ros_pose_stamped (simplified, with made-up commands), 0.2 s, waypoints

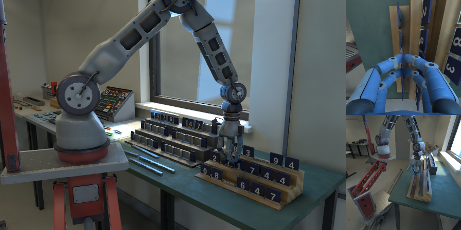R 207 -526 112, 1 0 -100, 43 -90 0, 0, tips 18 -7 146, 18 8 146, -18 8 146, -18 -7 146. Base. Camera -746 -1 516, 93 -29 -22, -30 -95 0
pose: {position: {x: 0.2066, y: -0.5262, z: 0.1119}, orientation: {x: -0.975, y: -0.222, z: -0.004, w: 0.001}}
gripper: {position: 0.0000}
thumb: {thumb_x: 0.0183, thumb_y: -0.0069, thumb_z: 0.1459}
index: {index_x: 0.0184, index_y: 0.0080, index_z: 0.1459}
middle: {middle_x: -0.0184, middle_y: 0.0079, middle_z: 0.1460}
ring: {ring_x: -0.0184, ring_y: -0.0069, ring_z: 0.1464}
base: {forward: 0.0000, left: 0.0000, turn_left: 0.000}

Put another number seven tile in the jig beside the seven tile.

pose: {position: {x: 0.2530, y: -0.5339, z: 0.1396}, orientation: {x: -0.975, y: -0.222, z: -0.017, w: 0.006}}
thumb: {thumb_x: 0.0183, thumb_y: 0.0028, thumb_z: 0.1412}
index: {index_x: 0.0184, index_y: -0.0063, index_z: 0.1392}
middle: {middle_x: -0.0184, middle_y: -0.0070, middle_z: 0.1384}
ring: {ring_x: -0.0184, ring_y: 0.0091, ring_z: 0.1387}
